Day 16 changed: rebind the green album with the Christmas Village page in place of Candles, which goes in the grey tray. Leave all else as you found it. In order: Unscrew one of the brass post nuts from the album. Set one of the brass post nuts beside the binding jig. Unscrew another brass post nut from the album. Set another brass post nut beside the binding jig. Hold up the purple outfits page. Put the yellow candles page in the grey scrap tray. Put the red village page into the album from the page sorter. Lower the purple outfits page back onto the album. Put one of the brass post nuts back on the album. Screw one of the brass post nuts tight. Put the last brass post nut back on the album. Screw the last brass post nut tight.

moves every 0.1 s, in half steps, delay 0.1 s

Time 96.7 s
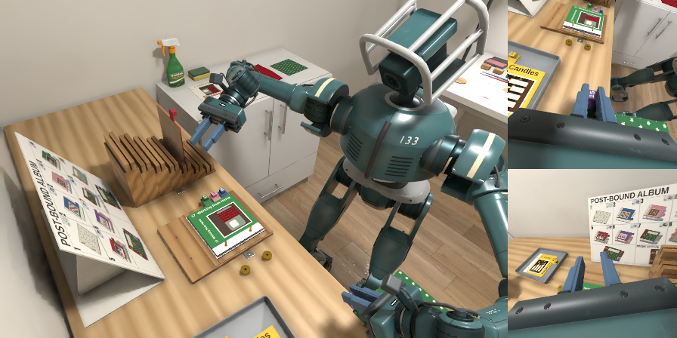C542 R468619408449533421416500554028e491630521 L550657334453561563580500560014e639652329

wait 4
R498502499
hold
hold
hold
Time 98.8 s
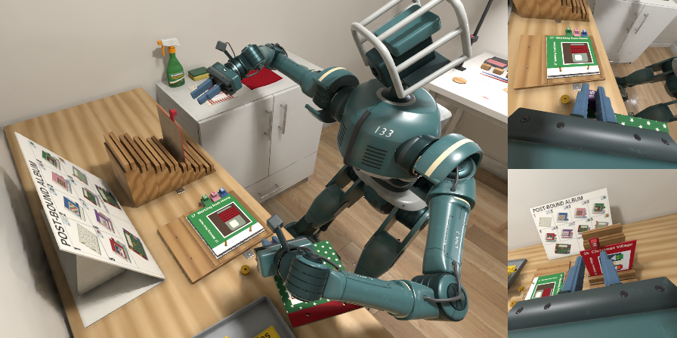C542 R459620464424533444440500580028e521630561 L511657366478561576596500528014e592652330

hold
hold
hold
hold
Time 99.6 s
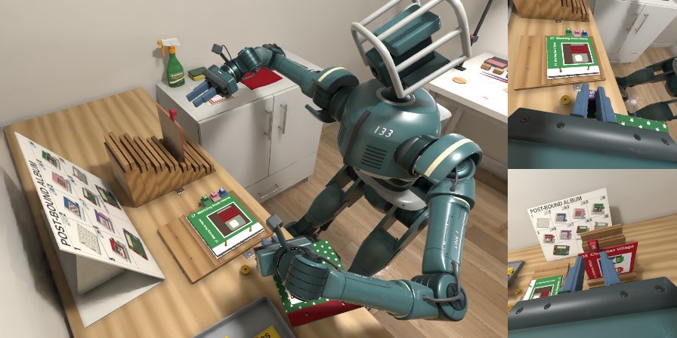C542 R455621461424532444441500581028e518630559 L511657366478561576596500528014e592652330

R464514478499502502500
R467514477
R473512482
R480508487
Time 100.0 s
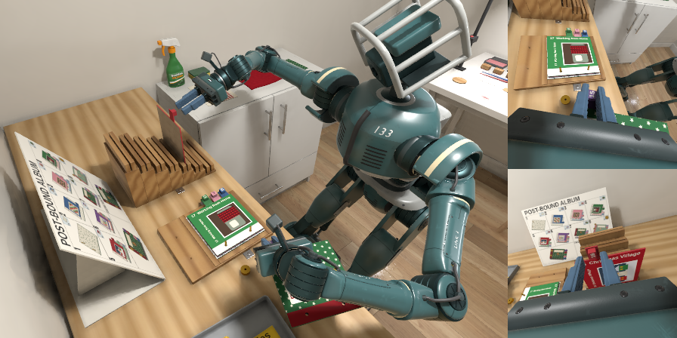C542 R448625456423532445442500581028e513630555 L511657366478561576596500528014e592652330

R484506488
R486506489
R490504493
hold
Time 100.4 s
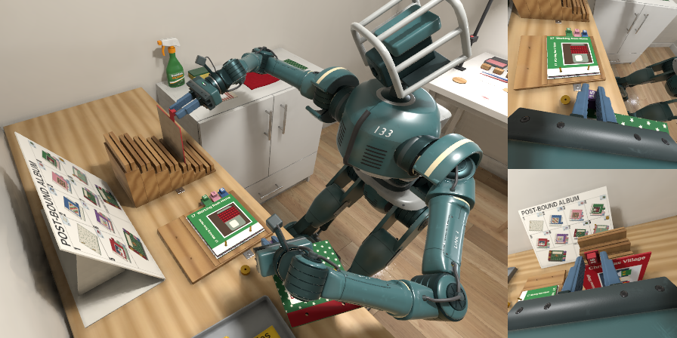C542 R444626454423532445442500581028e510630552 L511657366478561576596500528014e592652330

hold
R502500501500502500472
hold
hold
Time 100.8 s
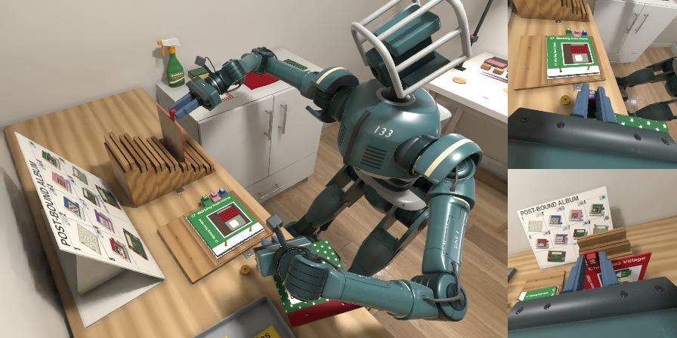C542 R444626454422532445442500582020e509630552 L511657366478561576596500528014e592652330

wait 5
R500498500
hold
hold
R500476500
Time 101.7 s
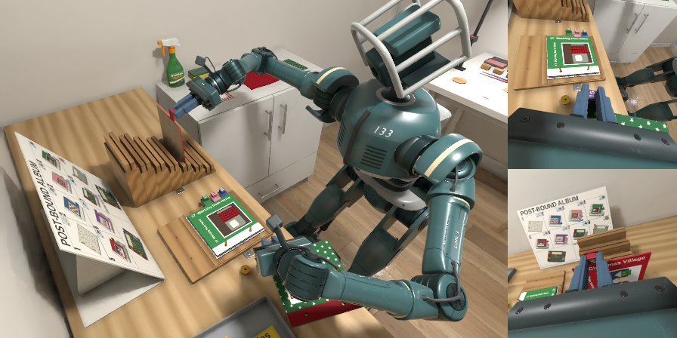C542 R444626454423532445442500582014e509630552 L511657366478561576596500528014e592652330

R500454500
R500440497
R498442493501504496500
R496452482498512483500e465470453
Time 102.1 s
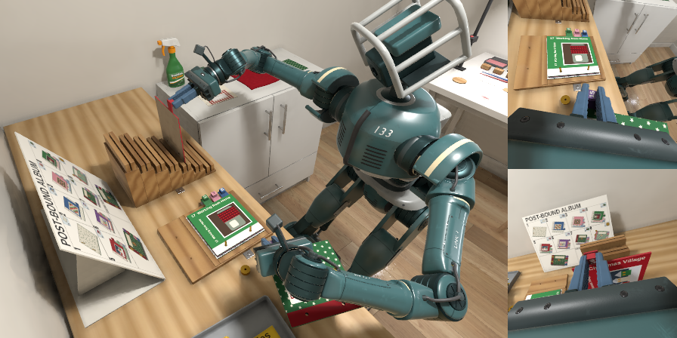C542 R444616453423532446443500582014e508629550 L511657366478561576596500528014e592652330

R497464468495520474500e456464436
R496474459494524468500e454458422
R496482459494526465500
R498492460495528464500
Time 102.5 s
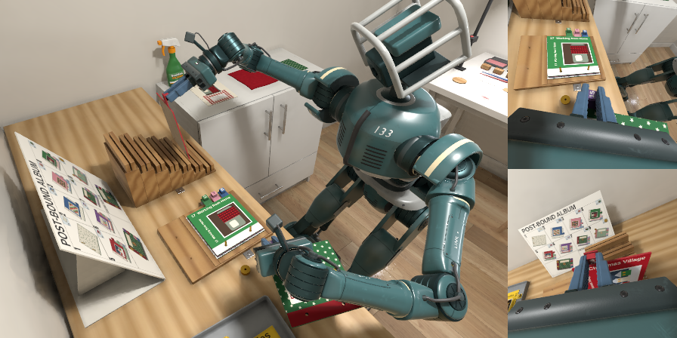C542 R443609446424547455456514589014e499622537 L511657366478561576596500528014e592652330

R502500461495528464500
R502508461495526464500
R501512463494526465500
R504518462494526465500
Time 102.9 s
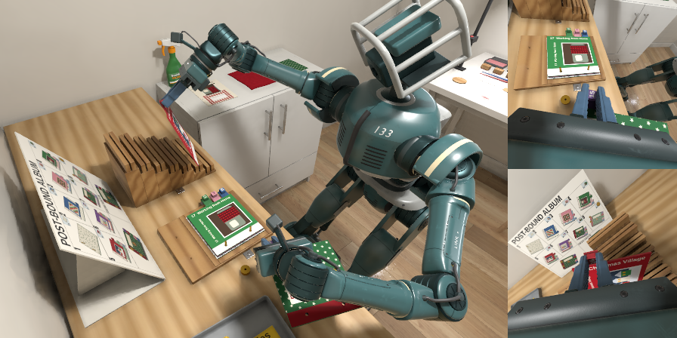C542 R443610438432565467480527594014e493614520 L511657366478561576596500528014e592652330

R505522464494526465500
R508530466492526464500
R510540467494528462500
R512548469495526464500
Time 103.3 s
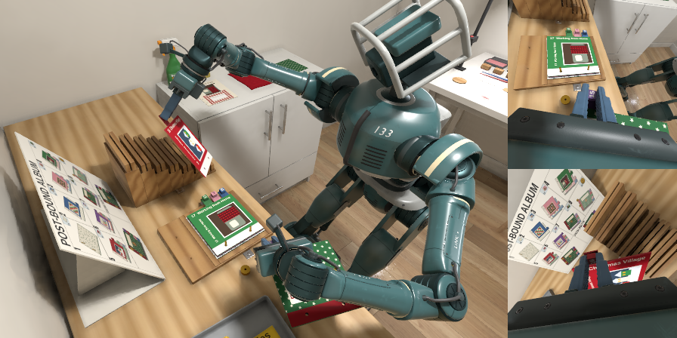C542 R445616430446580475507533594014e491611507 L511657366478561576596500528014e592652330

R514552468495526464500
R516554469495526464500
R517556471494526462500
R519560472492526464500
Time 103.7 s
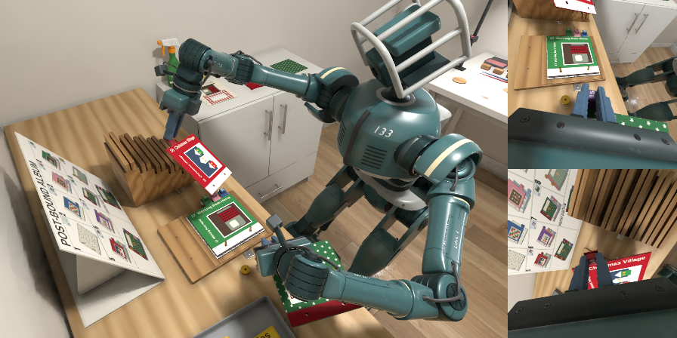C542 R448627423466592481534531589014e490613496 L511657366478561576596500528014e592652330

R521568476492526464500
R523576480495526464500
R525582481495524464500
R526584482494524465500
